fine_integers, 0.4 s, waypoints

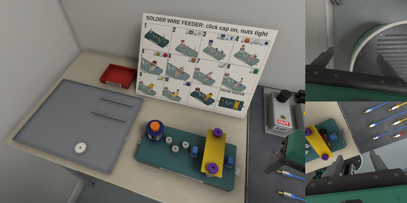R 408 -420 1049, 0 0 -100, -31 -95 0, 68. L 185 246 433, 16 -1 -99, -20 -98 -2, 110. Camera 262 -185 1434, 58 16 -80, 22 -97 -3
40802,-42004,104911,-31003,4870,46,6831,18486,24582,43257,-31088,3157,-2452,11000

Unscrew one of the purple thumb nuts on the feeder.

41006,-40115,104492,-26258,17167,70,4331,18464,24609,43281,-31091,3175,-2450,11000
